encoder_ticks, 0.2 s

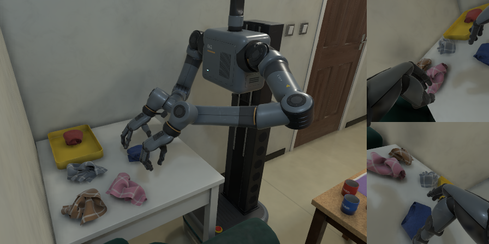R joints 15 13 -45 106 -12 -87 59, 518 -36 862, 0 0 -100, 99 -15 0, 96, tips 17 -13 122, 29 106 123, 6 107 125, -18 107 121. L joints 30 70 -53 123 34 -54 54, 546 196 910, 1 0 -100, -97 25 -1, 19, tips 17 -29 123, 25 -65 125, 6 -65 124, -14 -65 121. Torso joints 686. Base. Camera 859 927 1477, -45 -77 -46, -86 51 0
2215,2199,1532,3259,1910,1060,2717,96,17,-13,122,29,106,123,6,107,125,-18,107,121,2393,2847,1445,3443,2440,1433,2661,19,17,-29,123,25,-65,125,6,-65,124,-14,-65,121,686,0,0,2048

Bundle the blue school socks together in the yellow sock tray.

2214,2198,1531,3258,1910,1062,2717,96,17,-12,122,29,105,124,6,107,125,-18,107,121,2392,2847,1446,3444,2440,1433,2661,19,17,-29,123,25,-64,125,6,-64,124,-14,-64,121,686,0,0,2048
